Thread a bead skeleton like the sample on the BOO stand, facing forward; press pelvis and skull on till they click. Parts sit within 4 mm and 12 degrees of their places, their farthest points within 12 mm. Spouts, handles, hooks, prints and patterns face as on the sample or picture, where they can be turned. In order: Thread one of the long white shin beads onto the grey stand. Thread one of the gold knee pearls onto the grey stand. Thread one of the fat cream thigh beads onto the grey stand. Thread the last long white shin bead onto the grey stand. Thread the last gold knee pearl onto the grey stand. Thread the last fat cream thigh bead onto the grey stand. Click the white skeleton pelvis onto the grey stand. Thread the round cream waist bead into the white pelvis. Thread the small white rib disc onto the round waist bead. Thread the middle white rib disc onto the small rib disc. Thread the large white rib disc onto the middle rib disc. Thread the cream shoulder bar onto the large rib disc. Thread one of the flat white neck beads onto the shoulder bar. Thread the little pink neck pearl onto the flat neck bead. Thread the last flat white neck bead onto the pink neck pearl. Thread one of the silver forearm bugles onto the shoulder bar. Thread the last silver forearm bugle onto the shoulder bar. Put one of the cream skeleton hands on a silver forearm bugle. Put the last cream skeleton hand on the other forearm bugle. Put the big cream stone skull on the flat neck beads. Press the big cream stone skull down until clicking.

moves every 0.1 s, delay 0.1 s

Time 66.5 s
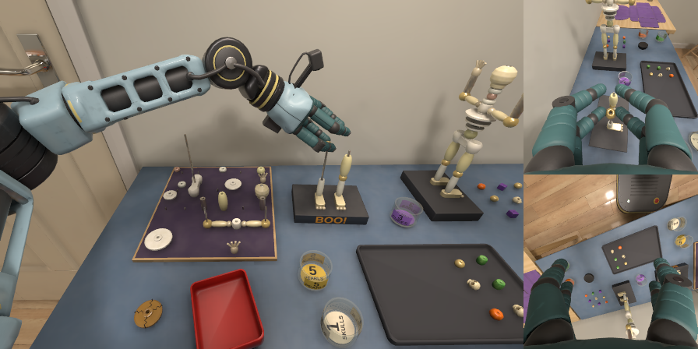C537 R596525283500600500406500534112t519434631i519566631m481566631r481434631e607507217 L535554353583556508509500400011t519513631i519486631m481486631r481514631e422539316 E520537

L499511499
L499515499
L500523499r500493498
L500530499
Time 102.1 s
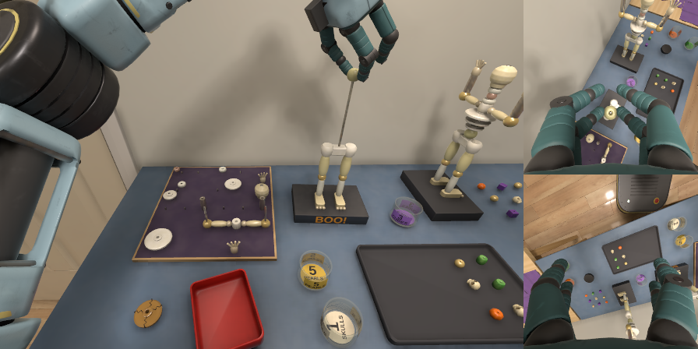C537 R596525283500600500406500534112t519434631i519566631m481566631r481434631e607507217 L541523354553581525542500409015t519515631i519484631m481484631r481516631e452516311 E520537

hold
L499509499
L499519499
L498532499
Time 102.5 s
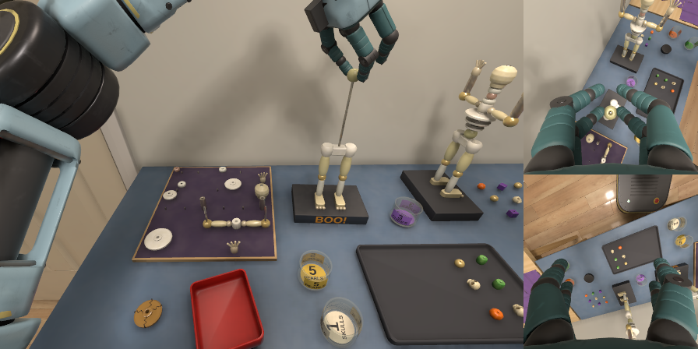C537 R596525283500600500406500534112t519434631i519566631m481566631r481434631e607507217 L541523354553581525542500409015t519515631i519484631m481484631r481516631e452516311 E520537

L498541499e483513509
L498547499m500509497
L498549499r500492497
L499546499
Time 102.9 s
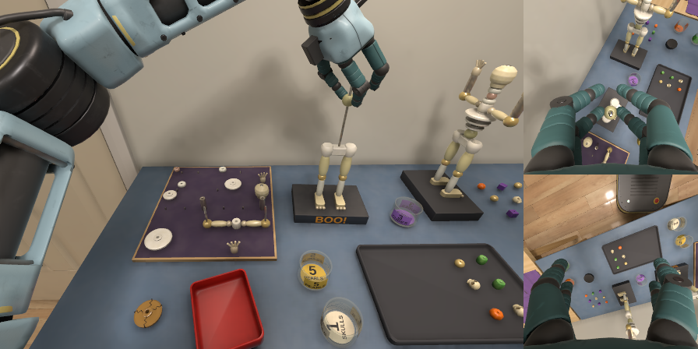C537 R596525283500600500406500534112t519434631i519566631m481566631r481434631e607507217 L541533354553581525542500409015t519515631i519484631m481484631r481516631e446520313 E520537

L499540499
L499531499
L498522499
L499513499
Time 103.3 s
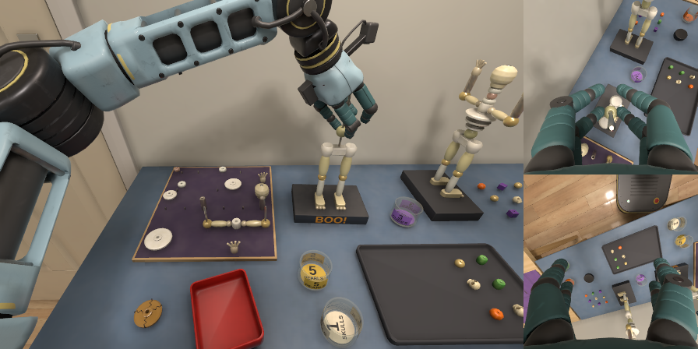C537 R596524283500600500406500534112t519434631i519566631m481566631r481434631e607507217 L541547354553581525542500409015t519515631i519484631m481484631r481516631e442525316 E520537

L499506499
Lm500509496
Lr500492496
hold
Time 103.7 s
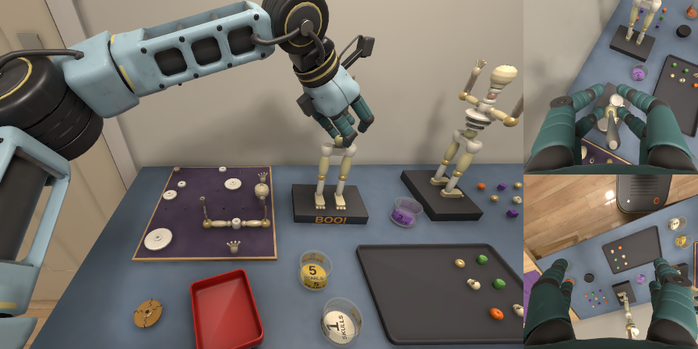C537 R596524283500600500406500534112t519434631i519566631m481566631r481434631e607507217 L541552354553581525542500409015t519515631i519484631m481484631r481516631e441526316 E520537

hold
Lr500491497
hold
Lt500507501i500494500m500501498r500498498
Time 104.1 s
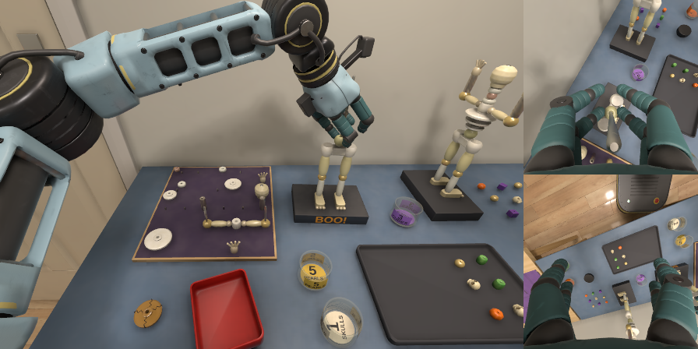C537 R596525283500600500406500534112t519434631i519566631m481566631r481434631e607507217 L541552354553581525542500409015t519515631i519484631m481485631r481516631e441526316 E520537

Lm500500498r500499498
Lt500506500m500499498r500500498
Li500497500m500499499r500501499
Lm500498500r500501500
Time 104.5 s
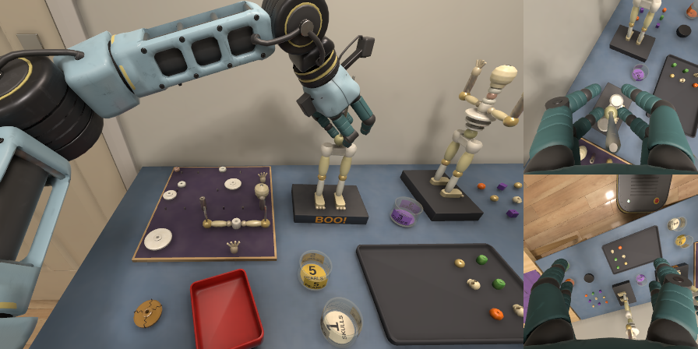C537 R596525283500600500406500534112t519434631i519566631m481566631r481434631e607507217 L541552354553581525542500409027t519522631i519479631m481483629r481517629e441526316 E520537

Lm500497501r500502500
Lm500496502r500503501
L499499499r500504502
L497495498
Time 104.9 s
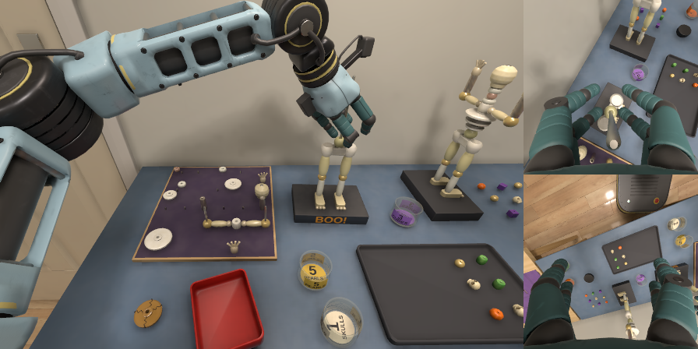C537 R596524283500600500406500534112t519434631i519566631m481566631r481434631e607507217 L541552354553581525542500409028t519522631i519478631m481480630r481520630e441526316 E520537

L494489497
L484488492m500499500
L470494486
L457508482501499499500t500504500i500495500m500495500r500504500
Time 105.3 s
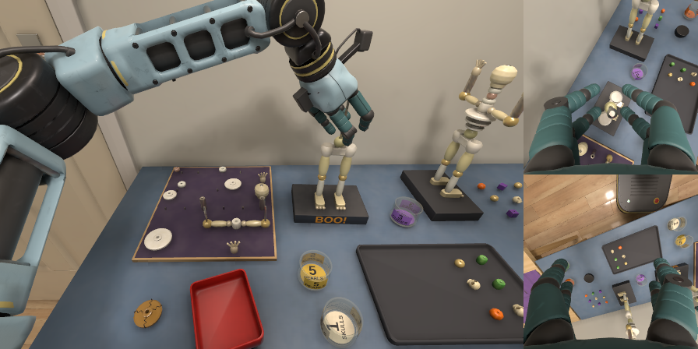C537 R596525283500600500406500534112t519434631i519566631m481566631r481434631e607507217 L539550354553581525542500409028t519522631i519478631m481478631r481522631e440526316 E520537

L450523484502496497500
L445533488502494495500i500496500r500504500e436520485
L442536494503492493500
L440534498503492493500
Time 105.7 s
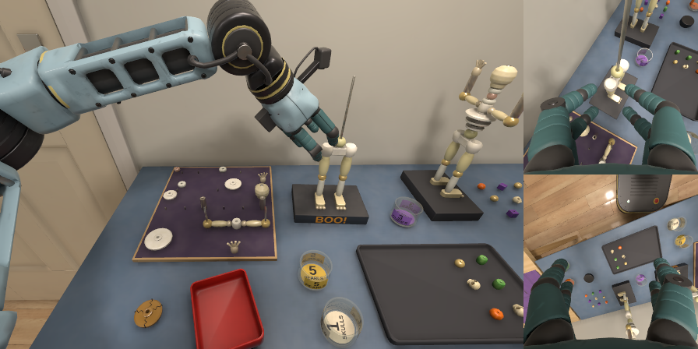C537 R596524283500600500406500534112t519434631i519566631m481566631r481434631e607507217 L523556349555578530546501411037t519526631i519474631m481474631r481526631e424529313 E520537

L438531501504492493500
L436529504504492493500
L435526506504492493500
L435524508504492494500
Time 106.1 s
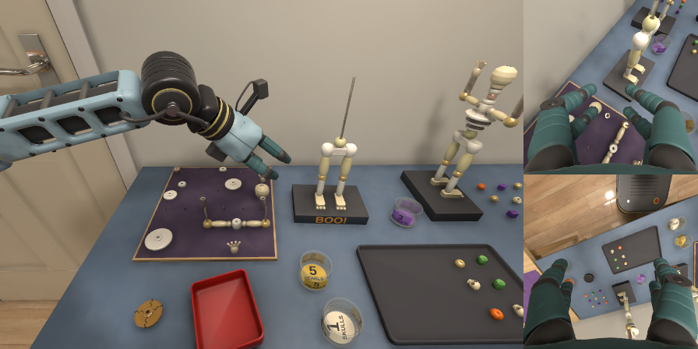C537 R596525283500600500406500534112t519434631i519566631m481566631r481434631e607507217 L504566350559571538554500416037t519526631i519473631m481474631r481527631e403539304 E520537

L435522509504493495500
L434521510503494496500
L434519511503495496500
L434518512503495497500
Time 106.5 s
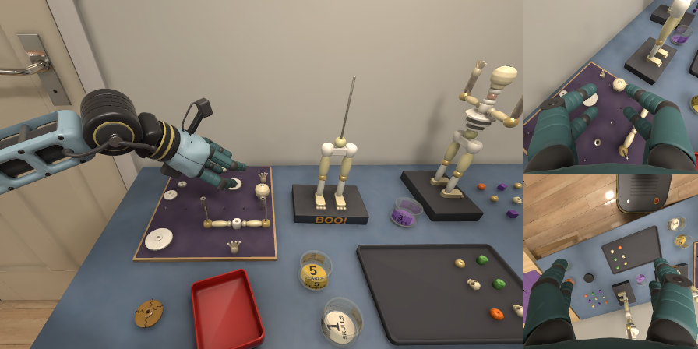C537 R596525283500600500406500534112t519434631i519566631m481566631r481434631e607507217 L483573354560566545560500420037t519526631i519473631m481474631r481527631e389551289 E520537

L434518513502496498500e483524454
L437517513502496498500e487520460
L443517512e491517467
L453517509501498499500
